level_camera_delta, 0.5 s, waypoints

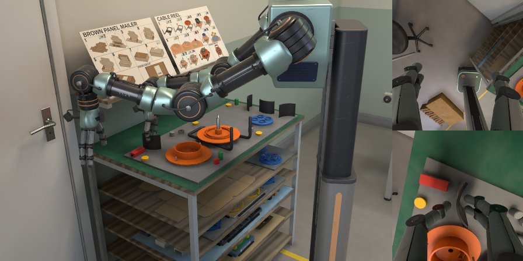R -233 776 1744, -12 99 3, 24 0 97, 24, tips 0 -21 145, 12 20 147, -12 20 147. L -335 584 1209, 0 100 0, 15 0 99, 126, tips 0 75 145, 12 -74 147, -12 -74 147. Base. Camera 853, -1 40 92, 100 4 0

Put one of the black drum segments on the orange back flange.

R501501500500502500484t500507500i500490500m500490500 L501500501500500500500 B500501500
